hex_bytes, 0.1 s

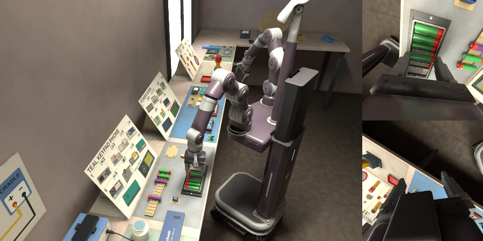R 428 850 1824, -13 91 38, 33 40 -85, 94. L 47 932 921, 1 100 1, -98 0 19, 64. Base. Camera 1795, -1 56 83, 100 2 0

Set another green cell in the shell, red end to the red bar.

8008008008008008000008008008008008008006D3800800800
